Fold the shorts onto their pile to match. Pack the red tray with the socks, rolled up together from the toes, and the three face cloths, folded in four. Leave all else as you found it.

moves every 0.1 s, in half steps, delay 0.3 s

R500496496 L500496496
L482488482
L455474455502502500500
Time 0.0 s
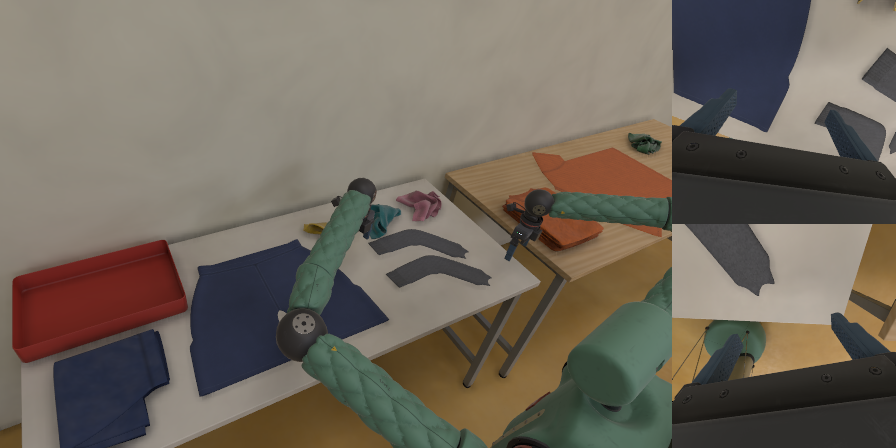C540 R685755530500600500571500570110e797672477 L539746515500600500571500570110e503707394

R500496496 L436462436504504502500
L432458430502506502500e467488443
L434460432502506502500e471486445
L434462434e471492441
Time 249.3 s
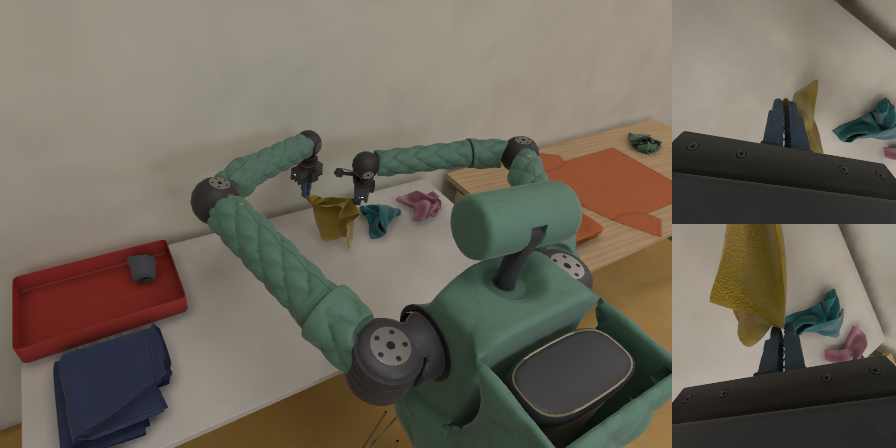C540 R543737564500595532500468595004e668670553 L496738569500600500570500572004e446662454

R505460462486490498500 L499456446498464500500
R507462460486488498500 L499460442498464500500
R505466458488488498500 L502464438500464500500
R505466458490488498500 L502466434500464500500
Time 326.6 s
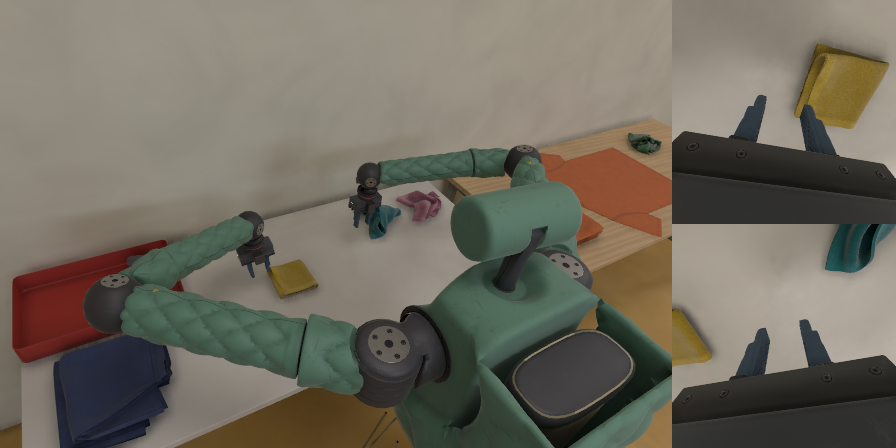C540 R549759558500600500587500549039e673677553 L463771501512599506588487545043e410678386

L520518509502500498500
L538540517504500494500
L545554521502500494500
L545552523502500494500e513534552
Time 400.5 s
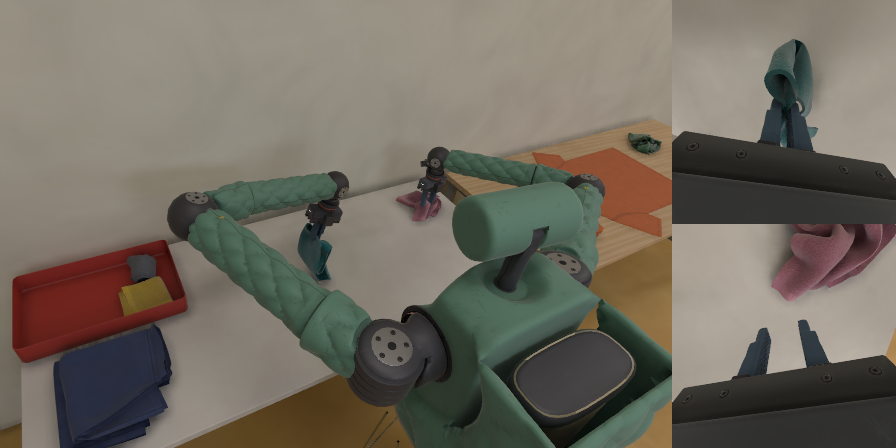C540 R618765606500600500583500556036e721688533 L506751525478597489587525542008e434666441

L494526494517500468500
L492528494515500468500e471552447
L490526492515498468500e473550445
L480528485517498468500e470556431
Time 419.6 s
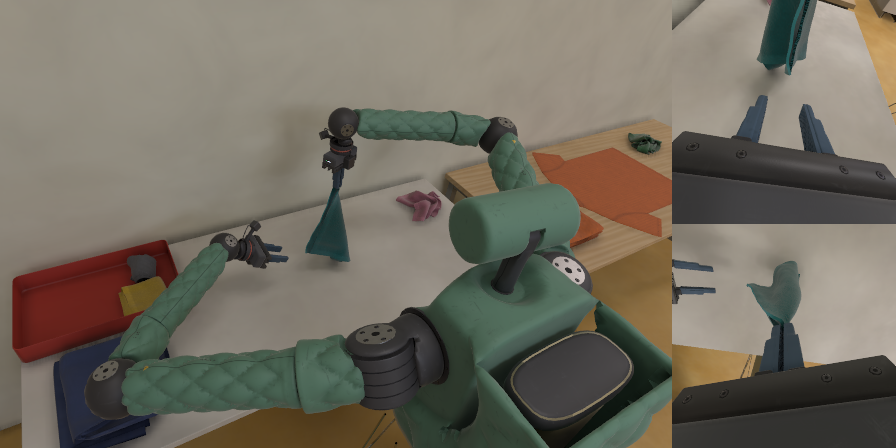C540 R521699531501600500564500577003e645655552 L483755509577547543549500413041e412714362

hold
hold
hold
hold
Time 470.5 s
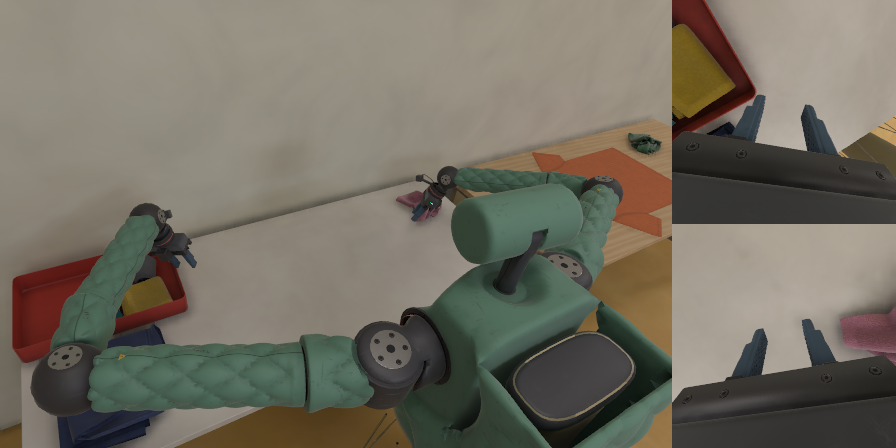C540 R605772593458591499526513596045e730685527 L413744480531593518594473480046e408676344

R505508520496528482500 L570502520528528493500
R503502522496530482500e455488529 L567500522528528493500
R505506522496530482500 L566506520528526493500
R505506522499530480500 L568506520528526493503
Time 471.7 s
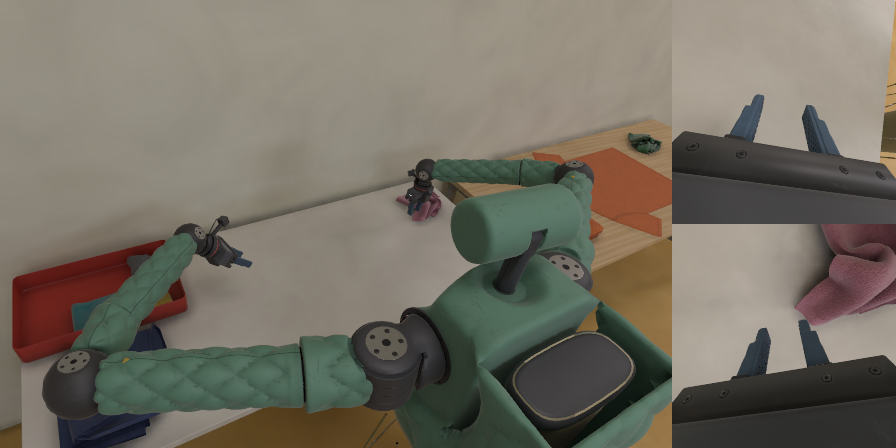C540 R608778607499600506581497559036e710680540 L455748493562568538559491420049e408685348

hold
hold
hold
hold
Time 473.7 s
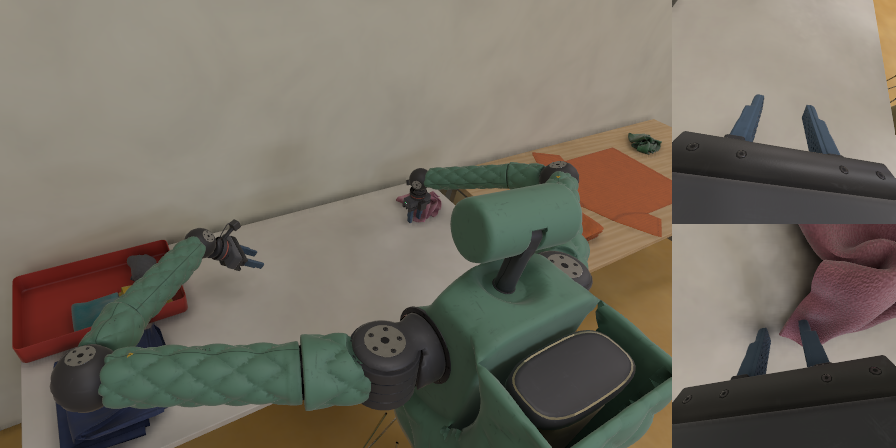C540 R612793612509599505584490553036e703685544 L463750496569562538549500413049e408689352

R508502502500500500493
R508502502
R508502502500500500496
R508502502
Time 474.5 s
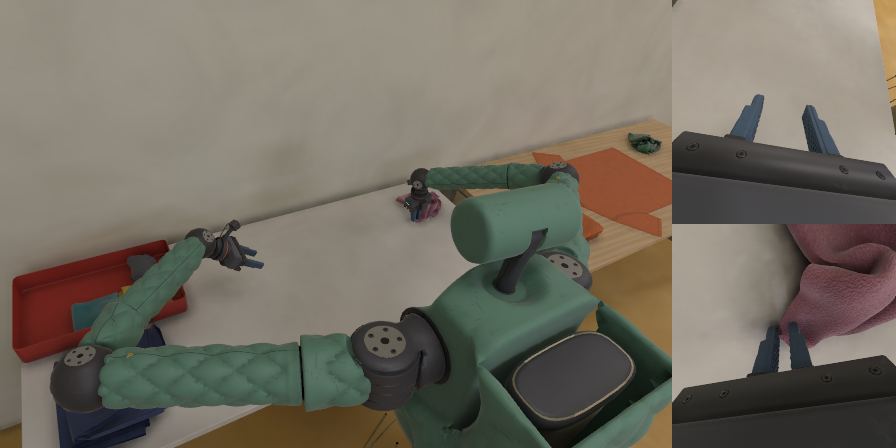C540 R613793613509599506584489553014e703685543 L463750496569562538549500413049e408689352

R510504502
hold
hold
R504504498500500500490
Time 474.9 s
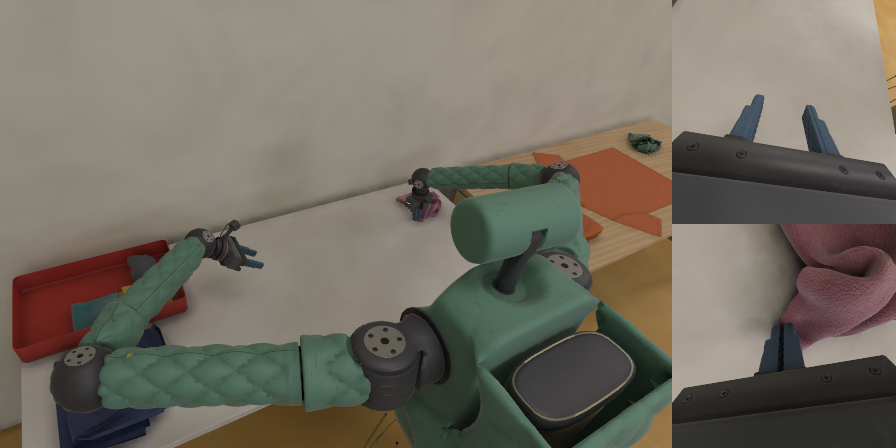C540 R614793614509599506584489553003e704685543 L463750496569562538549500413049e408689352

hold
hold
R496478490498500502500
R486450484496498504500e496482502
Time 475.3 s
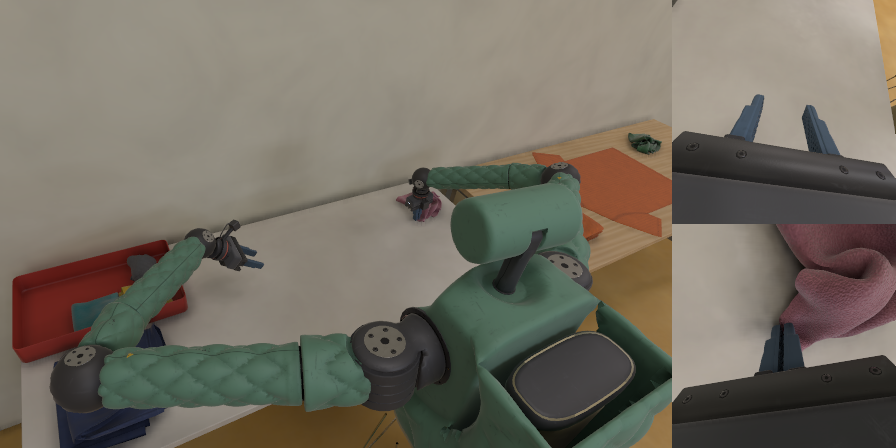C540 R615793614509599506584489553003e704685543 L463750496569562538549500413049e408689352

R479432479496498506500
R475430477496498506500
R473432471494498506500
R471430471494496508500
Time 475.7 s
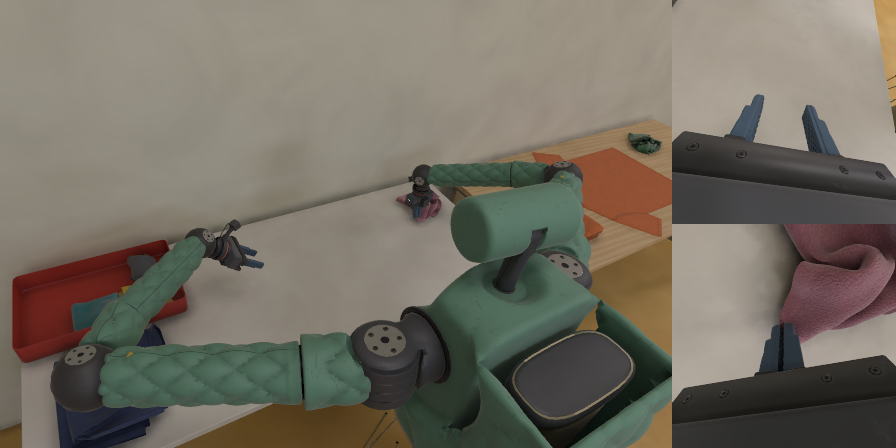C540 R613787613507600505584492554003e705683542 L463750496569562538549500413049e408688352

R471434471496498506500e490482504
R469434469496498506500e490478504
R465432465498496504500e486478506
R461432459498494502500
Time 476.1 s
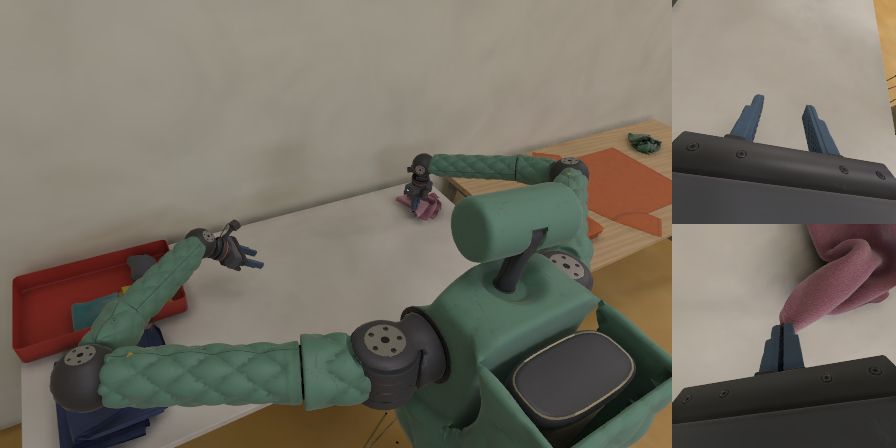C540 R607773607502600502583497556003e708679541 L463750496569562538549500413049e408688352

R457430457498492500500
R453430451498492500500
R449428449500494500500
R447428447500494500500e462472515
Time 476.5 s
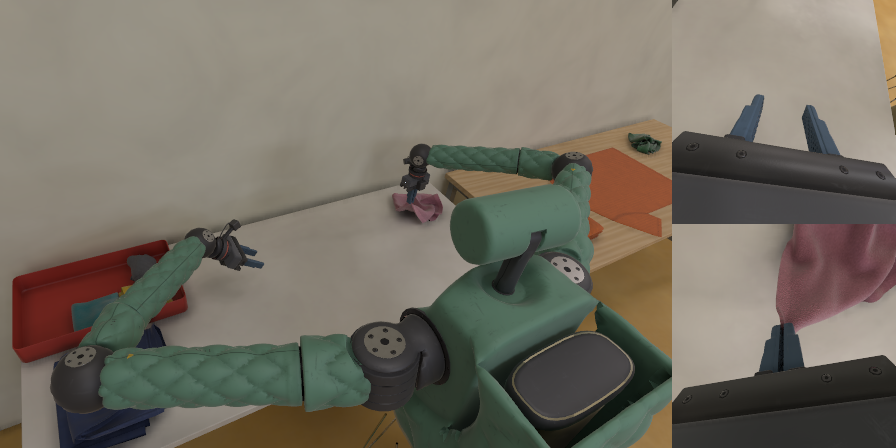C540 R599759600500600500581500558003e708674541 L463750496569562538549500413049e408689351

R443430443500492500500e460468515
R442428440500492502500e458470515
R444434439498494500500e456474515
R443436443498494500500
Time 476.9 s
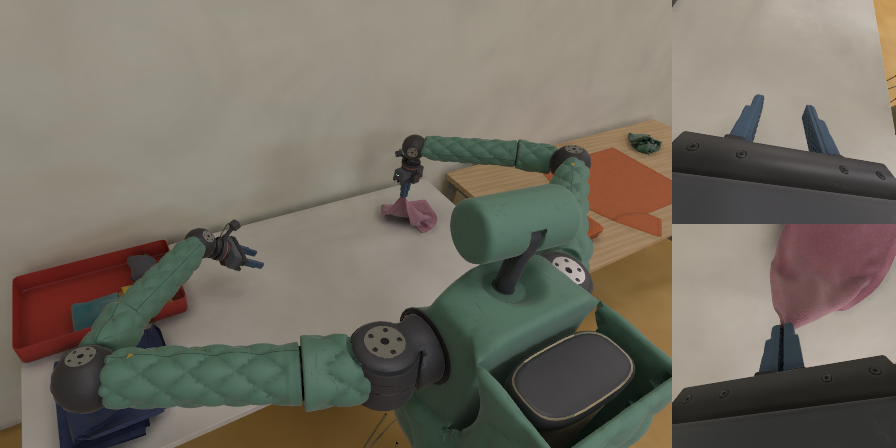C540 R588745590501600500578499562003e705669542 L463750496569562538549500413049e408689352

R443440443500492500500
R445444445500492500500
R447446445500492500500
R451454447498492500500e450476513
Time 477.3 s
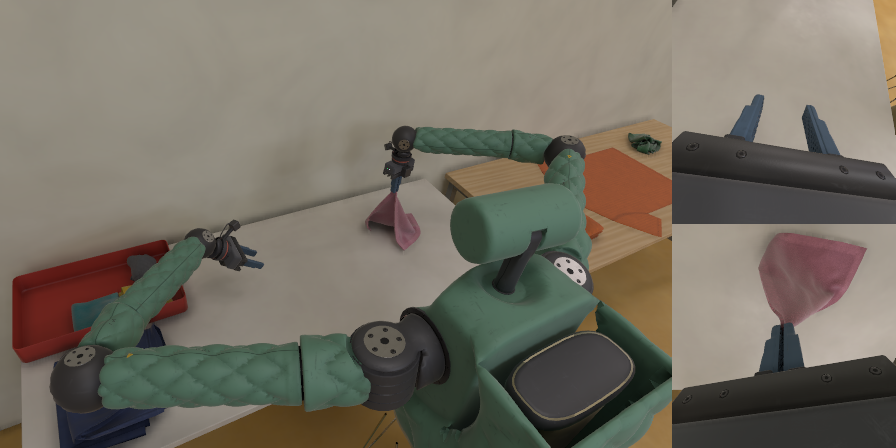C540 R575732578500600500575500566003e698662544 L463750496569562538549500413049e408689352

R453458451498494502500e448474511
R453460455500494502500e448478511
R455462453500494500500
R455462455500492500500
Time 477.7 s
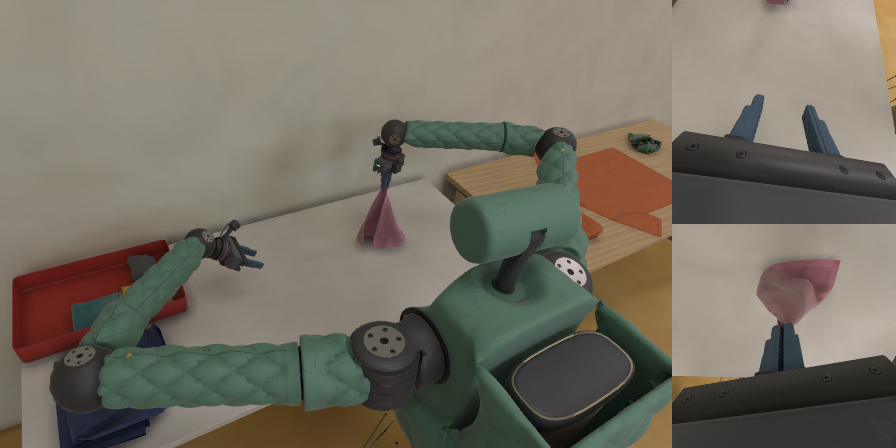C540 R564721566501600500572499570003e690657546 L463750496569562538549500413049e408689352

R457466457500492500500
R457466457500494502500
R455464457500494502500
R457468459500492500500e442482507
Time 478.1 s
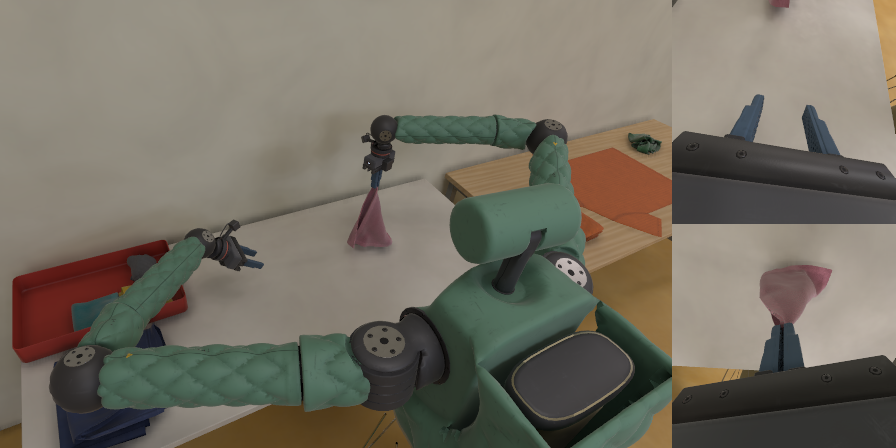C540 R554714557501600500568499573003e681651548 L463750496569562538549500413049e408689352

R455470459498492500500e438478504
R455470459498494500500e440484504
R459474461500494500500
R459474461500492502500
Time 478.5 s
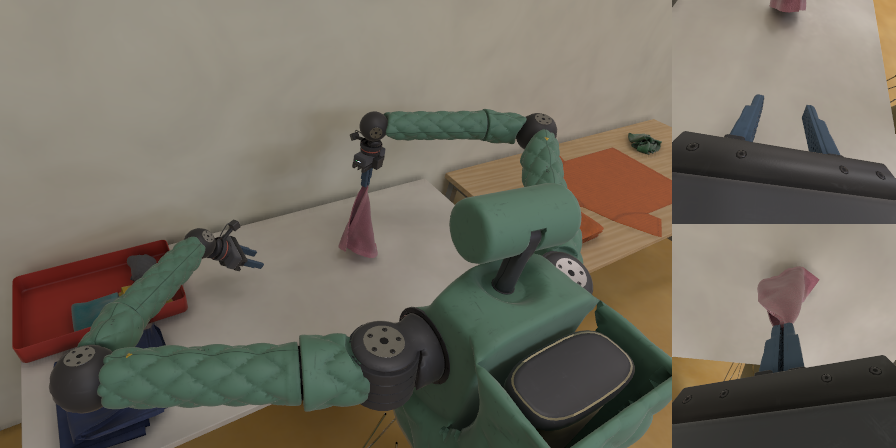C540 R544708549500600500565499576003e672648549 L463750496569562538549500413049e408689352

R461478463500492502500
R461482463500494500500
R459484463500494500500e440490500
R463486467500494500500
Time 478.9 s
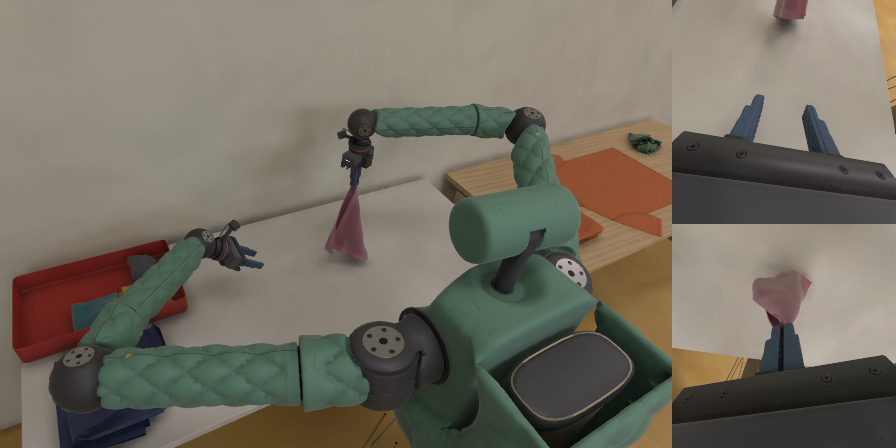C540 R534703541500600500561500579003e662644549 L463750496569562538549500413049e408689352

R477490477
R494496492500498502500
hold
hold
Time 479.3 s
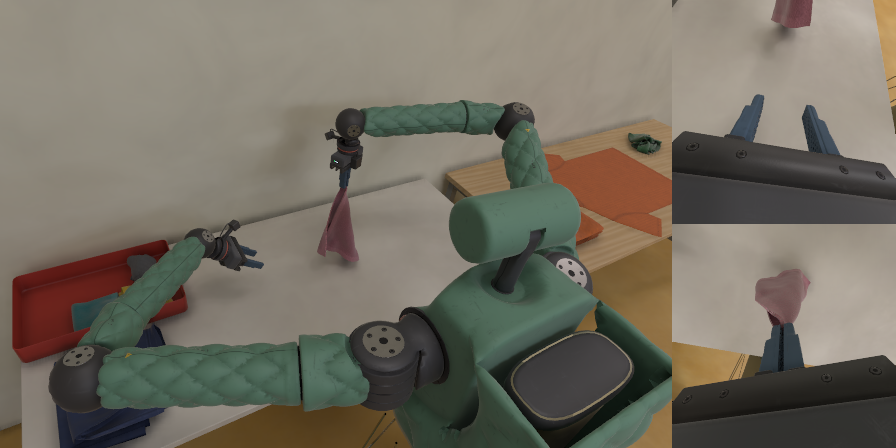C540 R525700534501600500558500582003e652641549 L463750496569562538549500413049e408688352

hold
hold
hold
R502496498
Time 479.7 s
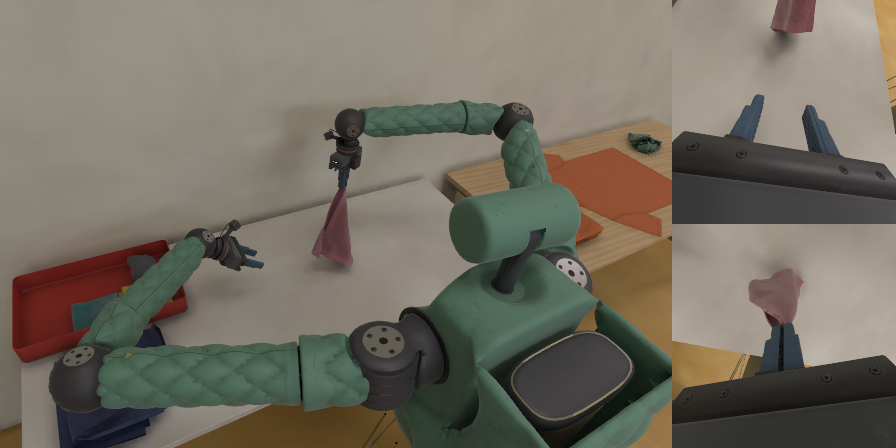C540 R525700534500600500557500582003e651641549 L463750496569562538549500413049e408688352

R504496498
hold
hold
hold
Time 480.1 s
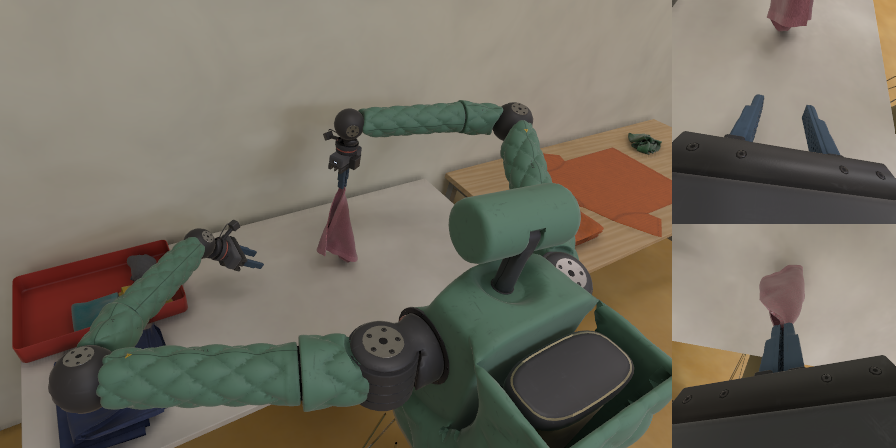C540 R525700533500600500557500582003e651641549 L463750496569562538549500413049e408688352

hold
hold
hold
hold
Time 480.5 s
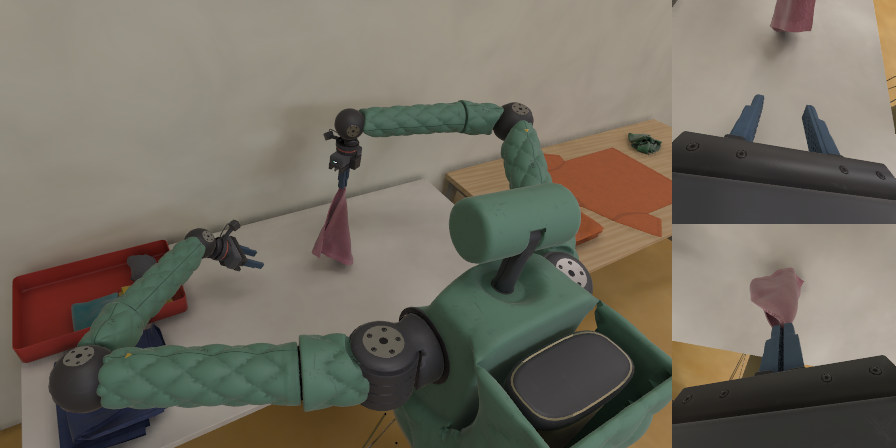C540 R525700533500600500557500582003e651641549 L463750496569562538549500413049e408688352

hold
hold
hold
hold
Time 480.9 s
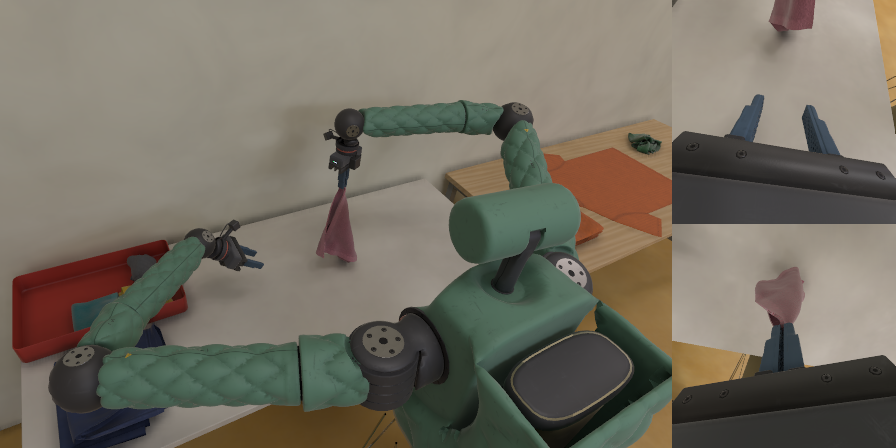C540 R525700533500600500557500582003e651641549 L463750496569562538549500413049e408688352

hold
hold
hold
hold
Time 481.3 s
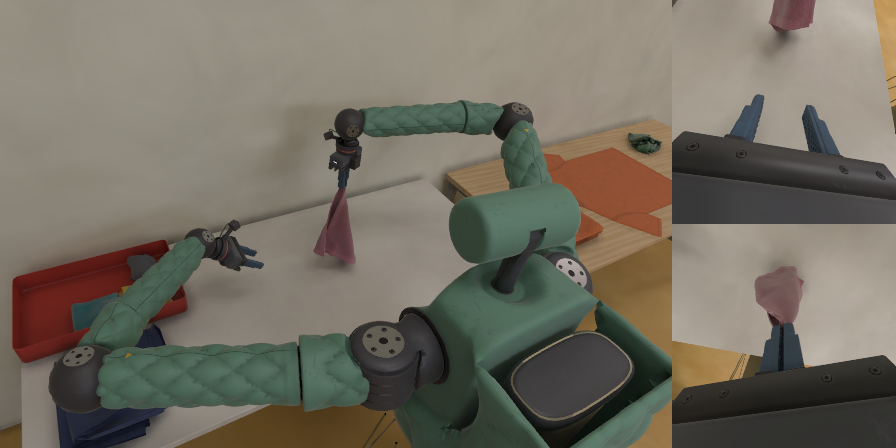C540 R525700533500600500557500582003e651641549 L463750496569562538549500413049e408688352

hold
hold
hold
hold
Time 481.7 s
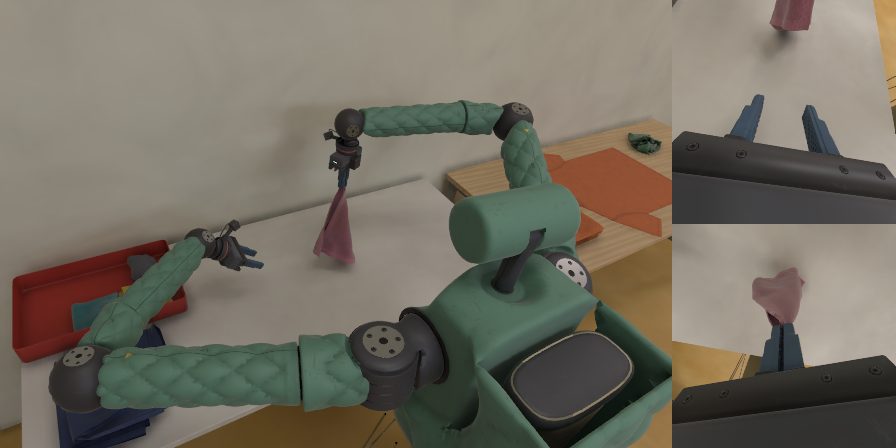C540 R525700533500600500557500582003e651641549 L463750496569562538549500413049e408688352

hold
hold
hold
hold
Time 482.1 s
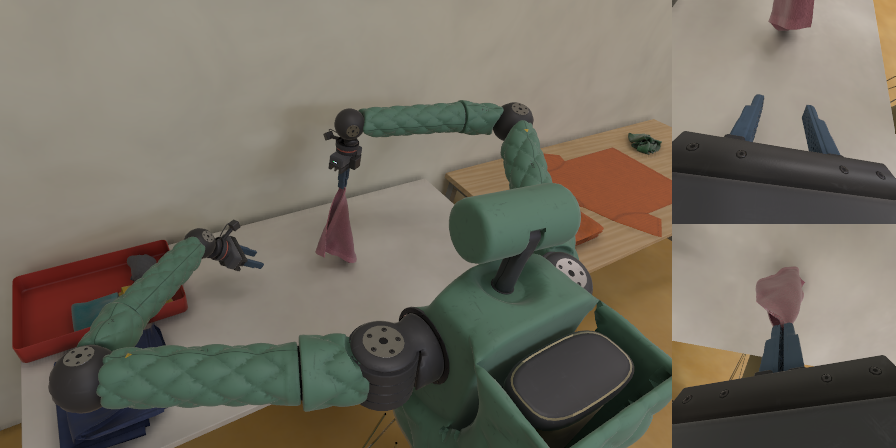C540 R525700533500600500557500582003e651641549 L463750496569562538549500413049e408688352

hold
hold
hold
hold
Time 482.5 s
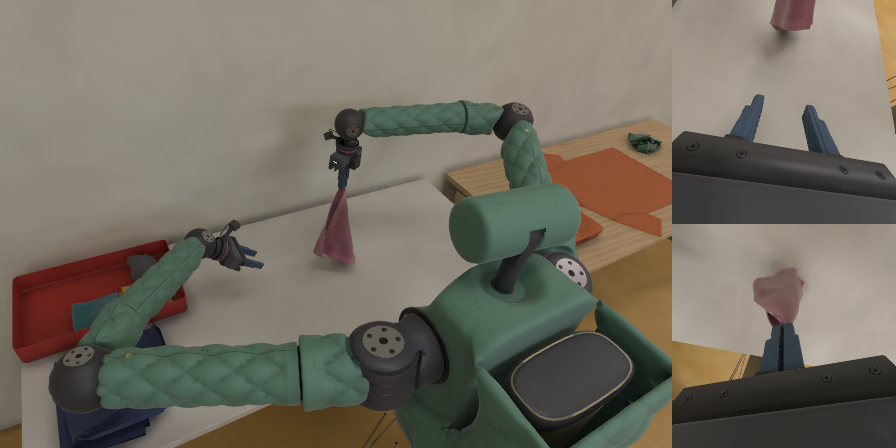C540 R525700533500600500557500582003e651641549 L463750496569562538549500413049e408688352

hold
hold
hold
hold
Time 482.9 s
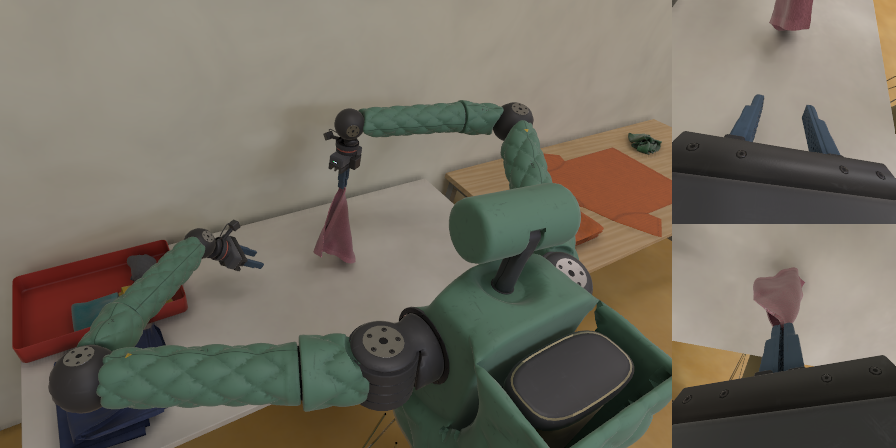C540 R525700533500600500557500582003e651641549 L463750496569562538549500413049e408688352

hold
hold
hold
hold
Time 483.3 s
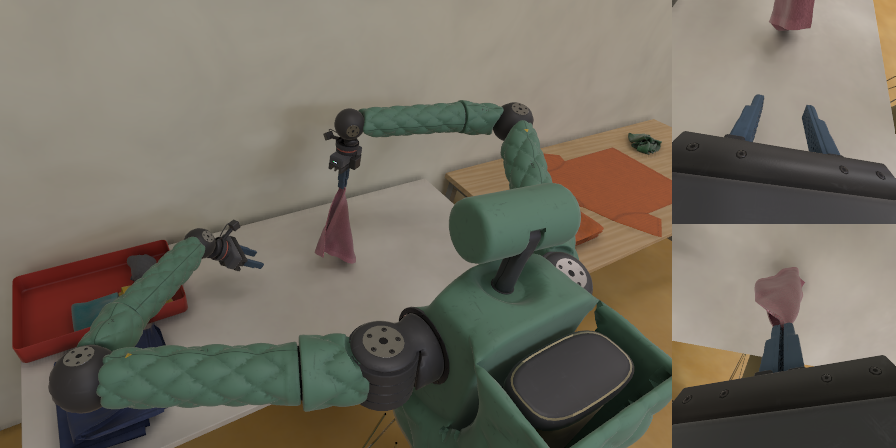C540 R525700533500600500557500582003e651641549 L463750496569562538549500413049e408688352

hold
R504492496500514500500 L512496508502498498500
R506488494500530500500 L522498517504496496500
R506484494500538500500 L527500521504496494500
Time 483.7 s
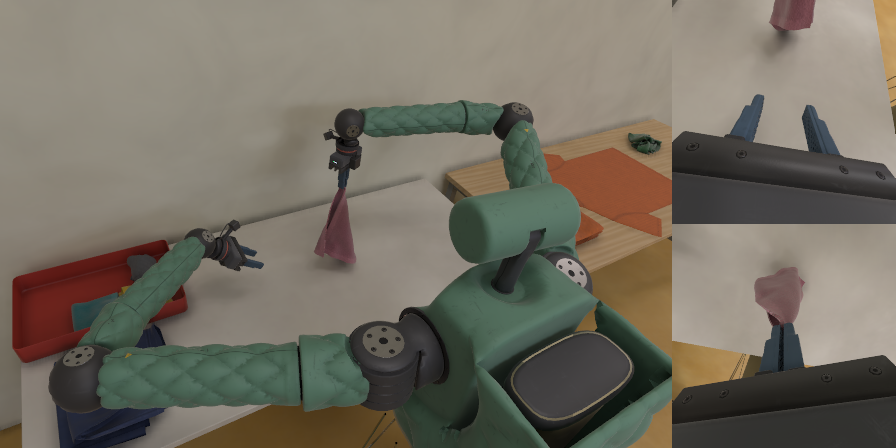C540 R525700533500600500557500582003e651641549 L463750496569562538549500413049e408688352

R506486496500538500500e488488496 L526500519504496494500
R506486494500538500500e488488496 L524498519504496496500
R504488494500538500500e486488496 L524498519504496496500
R506490494500540500500 L525498521504496494500
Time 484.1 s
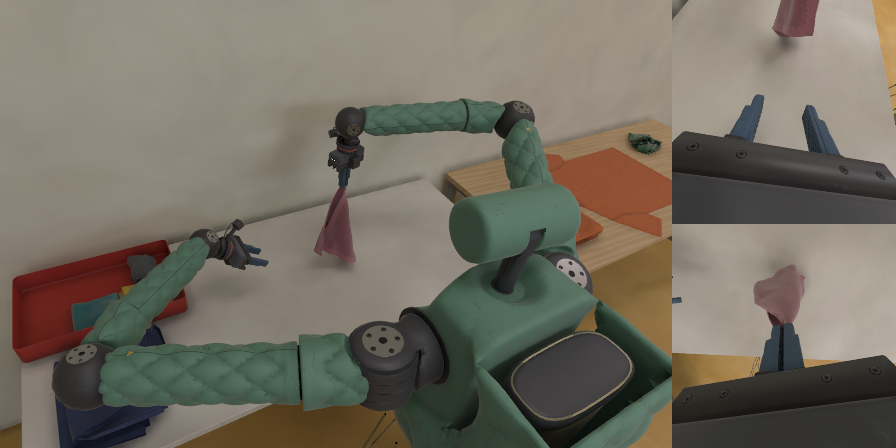C540 R526698533500600500573500568003e652639549 L467751499570559541551500414049e408690354

R506490494500540500500 L525498521502496494497
R506490494500538500500 L525498521502496496500
R506490494500538500500 L526498519504496496500
R506492494500538500500 L525498521504496496500e501512532
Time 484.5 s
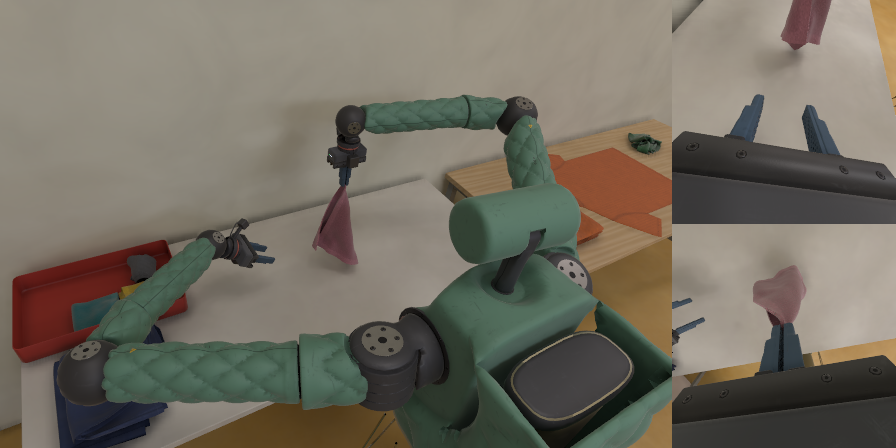C540 R526696532500600500589500545003e652635547 L471751504571555545553501415049e408692357

R506494494500538500500 L525498521504496494500e501512532
R506496494500538500500 L525498521504496494500
R506496494500538500500e490490496 L524500519504494496500
R504494494500536502500 L525498521504494496500
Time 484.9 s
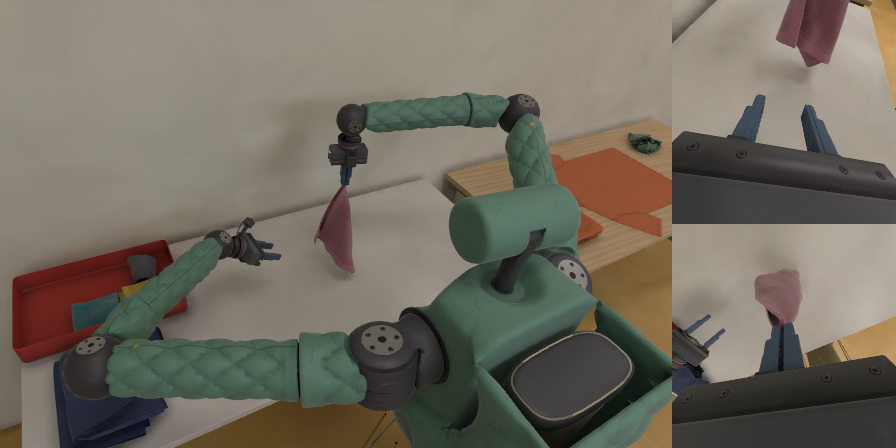C540 R527695531501600500598500519003e652633546 L476751508571552548555501417046e408694361

R504496494500532502500 L526498519504496496497
R506498494500530500500 L526498519504496494500
R506498496500530500500 L525498521504496494500
R506498494500532500500 L525498521504496496500
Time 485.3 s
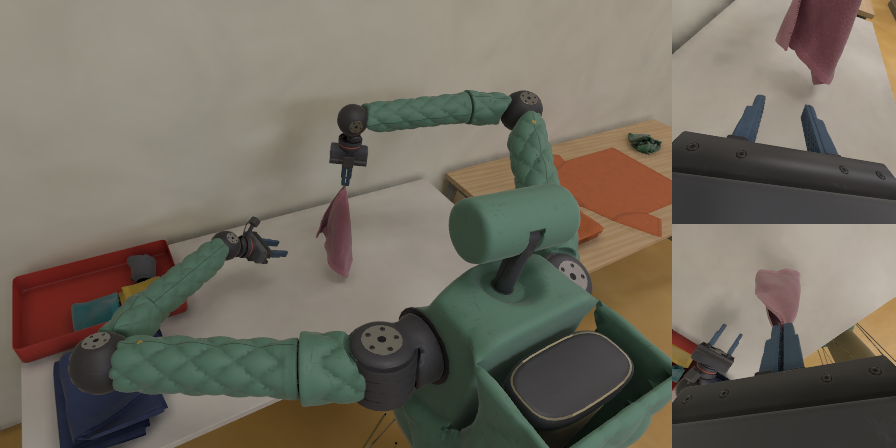C540 R527695530500600500600500493003e653630545 L481752512571547552558501419046e408695364

R506500494500532500500 L525498521504496496500e503514530
R506500494500530500500 L526498519504496496500
R506500494500530500500e488492498 L524498519504496494500
R506500494500530500500 L526500519504496494500
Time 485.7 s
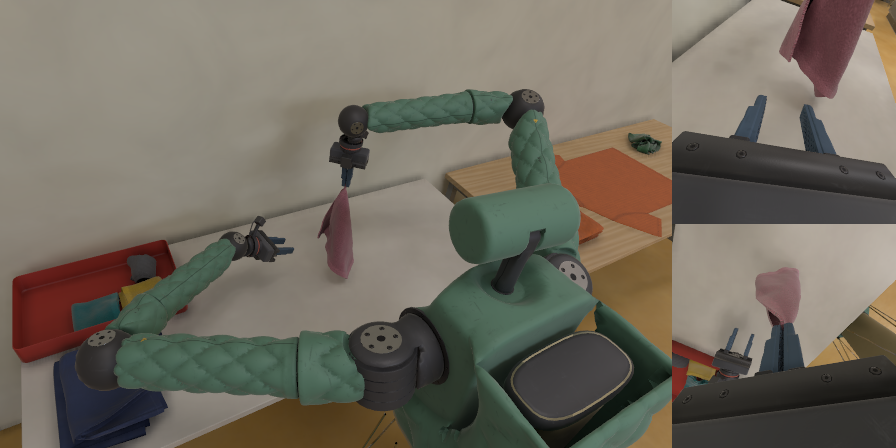C540 R528695529500600500596500471003e653628545 L485752517571543555561501420043e409699368

R506502494502530500500 L525498521504496496497
R506502494502530500500 L525500521502496496500
R506504494500530500500 L525498521502494494500
R506504494500530502500 L525498521504494494500
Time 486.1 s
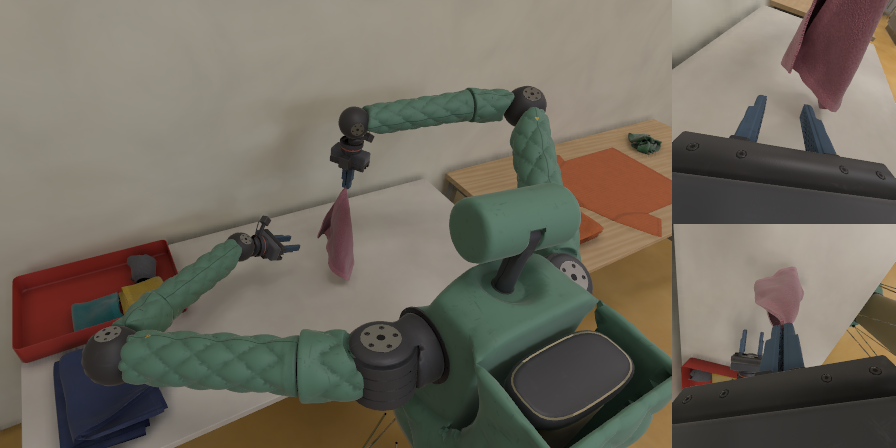C540 R528696528500600500587499451003e653626543 L490752521572539558563501422043e409701372

R506506494500528502500 L524498519504496496500
R504502496500518500500 L516498510
hold
R502496498500502500500
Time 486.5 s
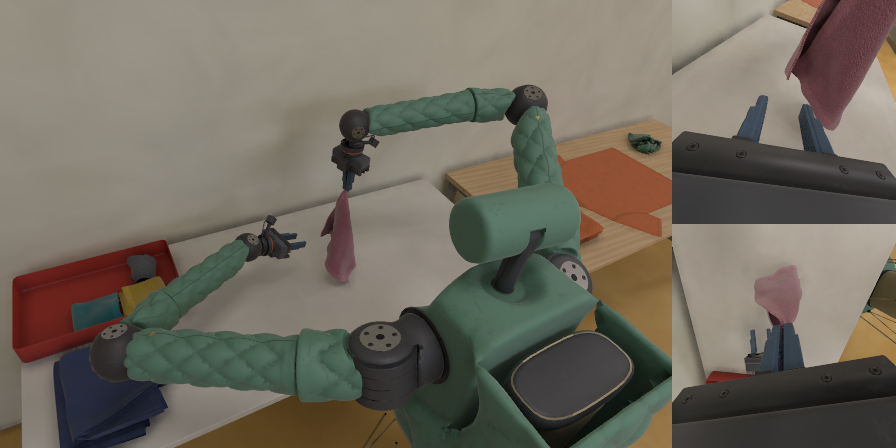C540 R529697527500600500575500433003e653624543 L495753525571535561565500424040e410704376

hold
hold
hold
hold
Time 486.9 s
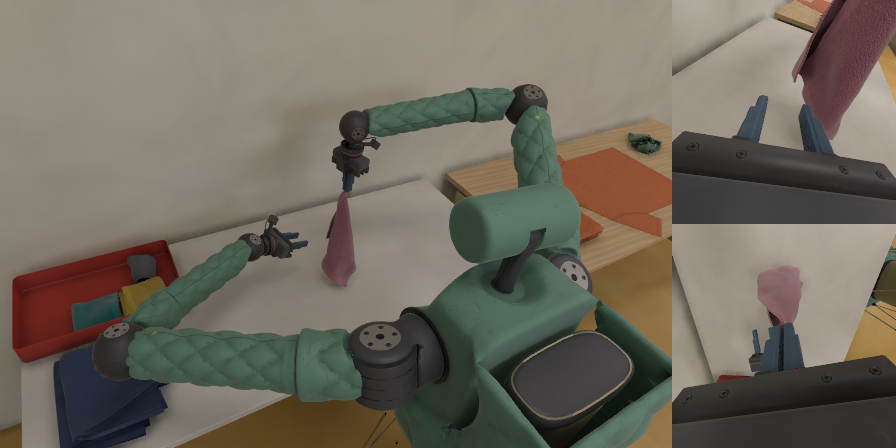C540 R529698527500600500571500429003e653624543 L496753526571534562566500425040e411706378

R504498500 L504496500
R506498500 L506496500
hold
R504496500
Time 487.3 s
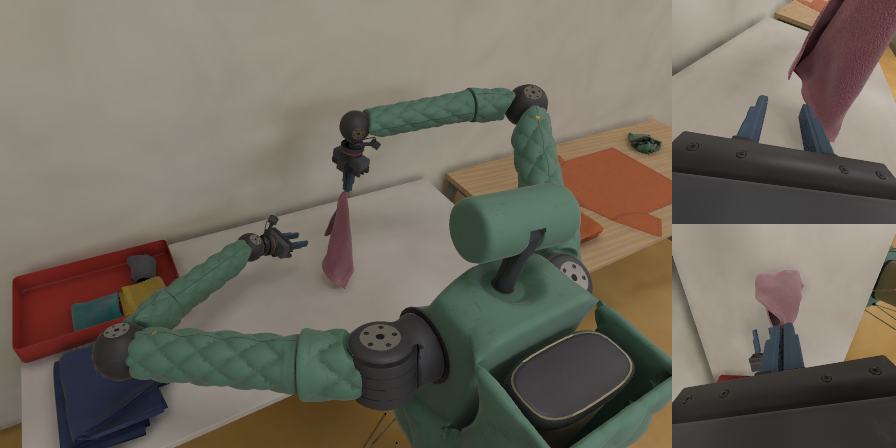C540 R529698527500600500571500429003e653624543 L496753526571534562566500425040e411706378

hold
hold
hold
hold
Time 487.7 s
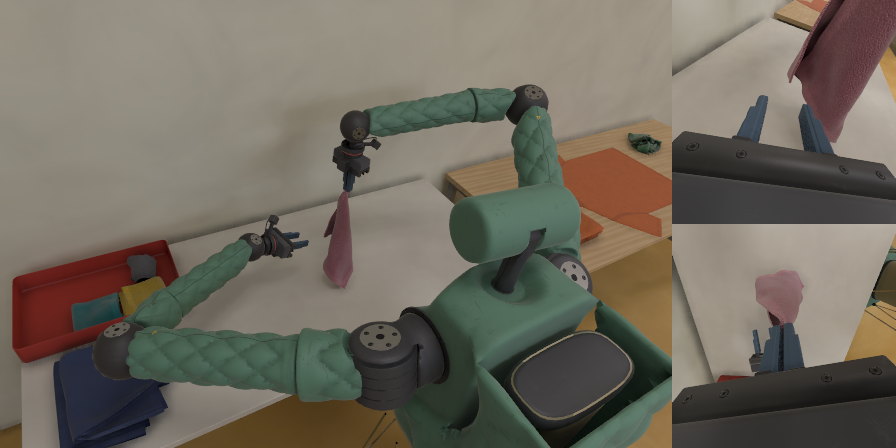C540 R529698527500600500571500429003e654624543 L496753526571534562566500425040e411706378

hold
hold
hold
hold
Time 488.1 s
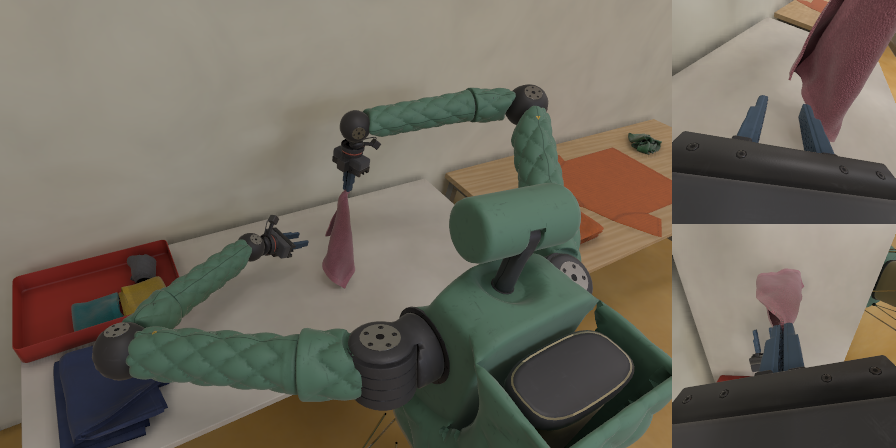C540 R529698527500600500571500429003e654624543 L496753526571534562566500425040e411706378

hold
hold
hold
hold
hold
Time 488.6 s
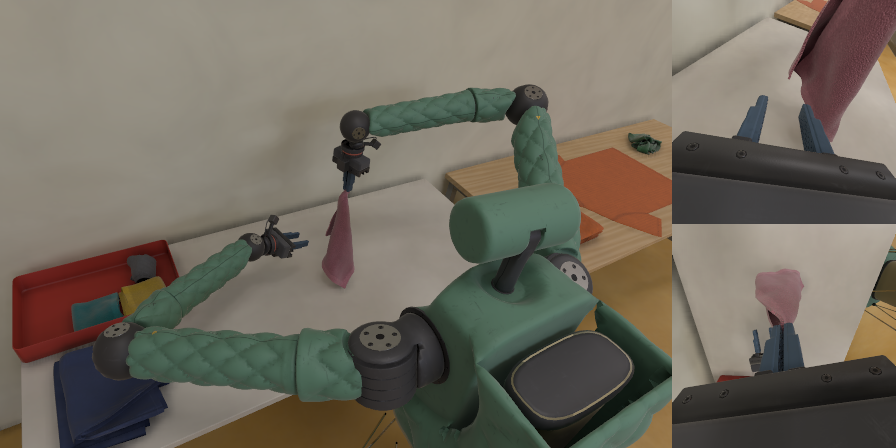C540 R529698527500600500571500429003e654624543 L496753526571534562566500425040e411706378

hold
hold
hold
hold
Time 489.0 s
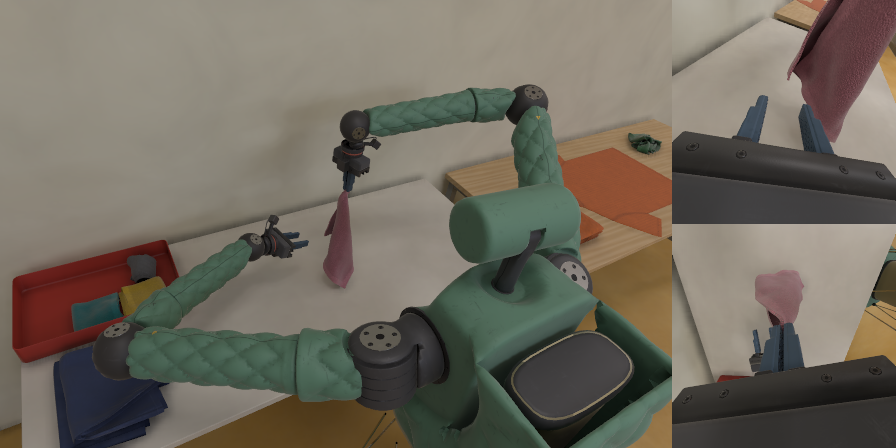C540 R529698527500600500571500429003e654624543 L496753526571534562566500425040e411706378

hold
hold
L526502513500500500497e505506532
L547506525500500500496e509506554
L559508534e512508566
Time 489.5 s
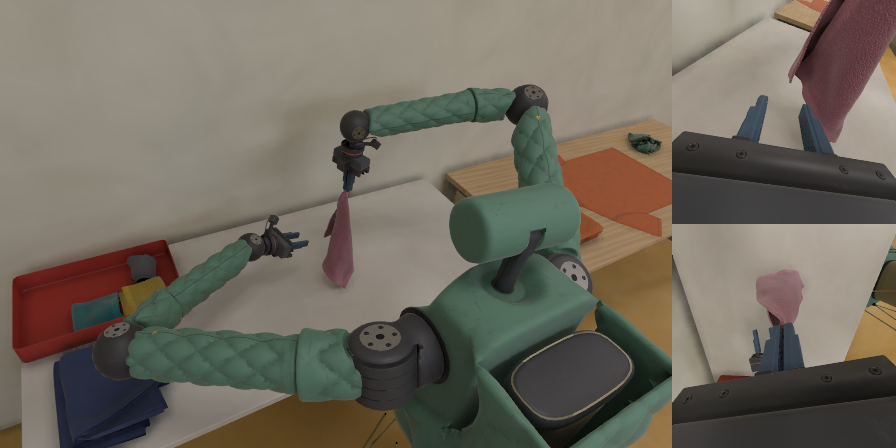C540 R529698527500600500571500429003e654624543 L496753526571534562566500425040e411706378

L553508531e513510558
L547508527e515514554
L541508525502500500497e515512552
L537508523e515514548
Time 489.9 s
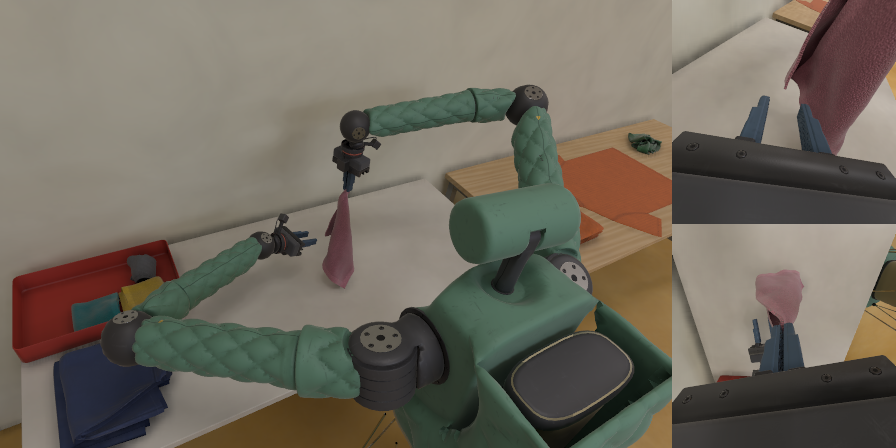C540 R529698527500600500571500429003e654624543 L505754532571534562566500425036e412705386

L531508523e515514544
L529508523e515514542
L525506521e515514540
L522508517e513518532
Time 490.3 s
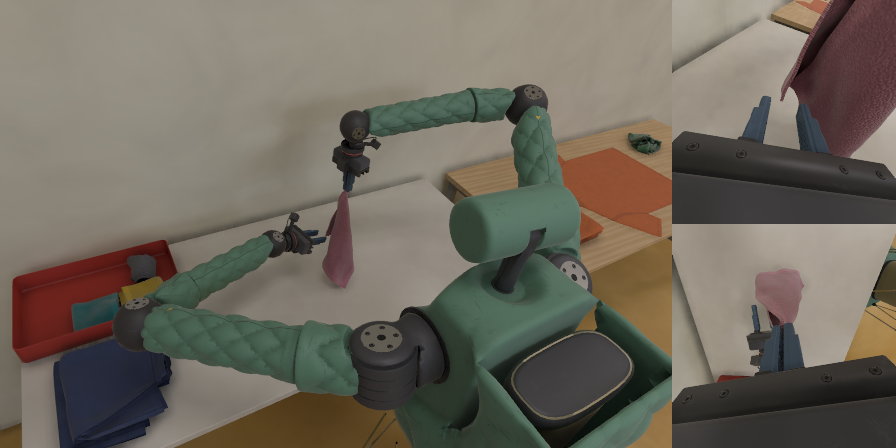C540 R529698527500600500571500429003e653624543 L513757537571534562566500425033e414705395

L520506513e513518528
L514502506e510516518
L506498502e508514512
Le506514508
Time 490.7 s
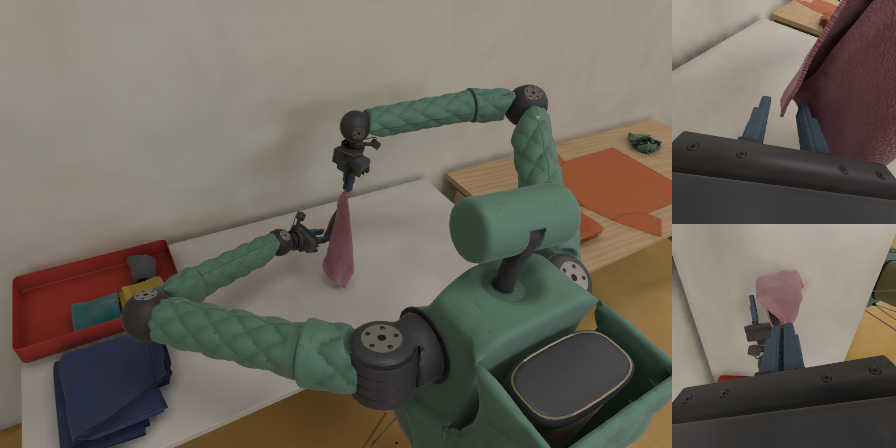C540 R529698527500600500571500429003e653624543 L518759541571534562566500425033e416706402

hold
hold
hold
hold
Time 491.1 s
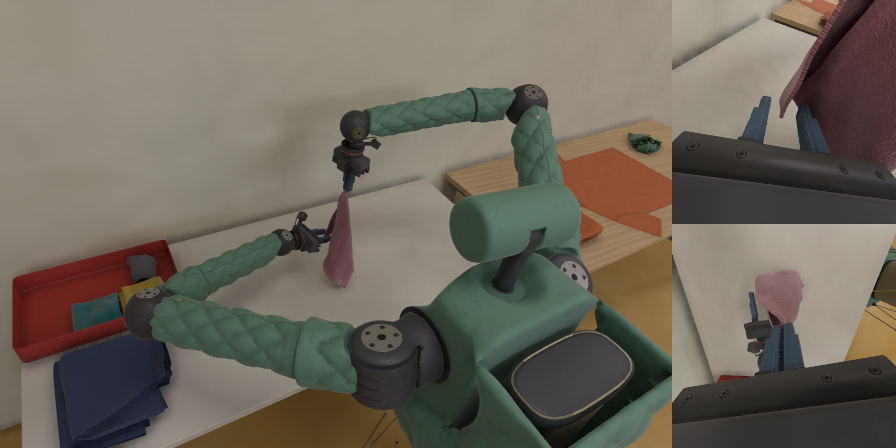C540 R529698527500600500571500429003e653624543 L518759542571534562566500425033e417706403

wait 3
L504496498500500500467
hold
hold
L502498500
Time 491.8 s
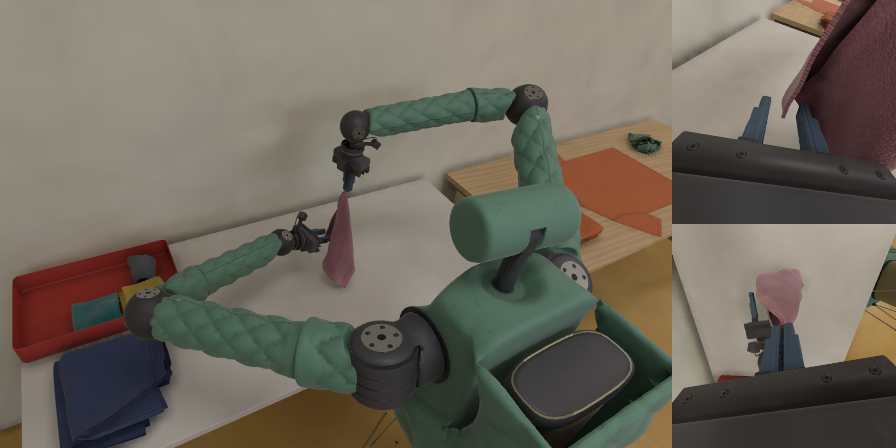C540 R529698527500600500571500429003e653624543 L518759542571534562566500425033e417706403

hold
hold
hold
hold
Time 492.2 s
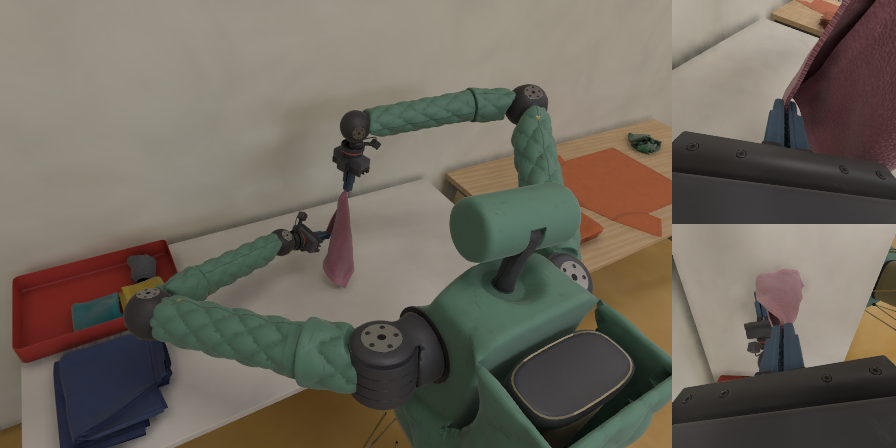C540 R529698527500600500571500429003e653624543 L518760542571534562566500425003e417707403

R504498498500498500500 L502496498498500502500
R508498498500490500500 L498494492496500504500
R512498498500480500500e498512504 L492490486494500508500
R514498498500474500500 L489490480494502510500
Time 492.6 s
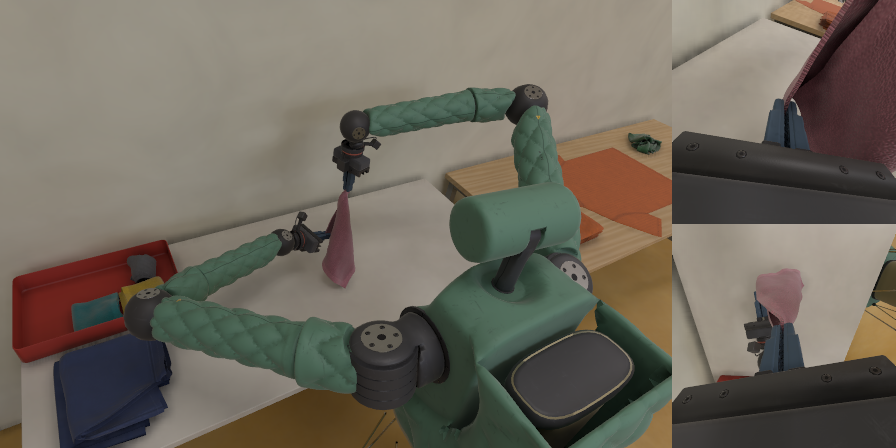C540 R529698527500600500571500430003e653624543 L518760542571534562566500425003e417707403

R514496496500472500500 L487486478492502510500
R514496496500470500500 L483488478490502510500
R514498496500468500500 L483488478490504512500
R516500498500464500500 L483488476490504514500
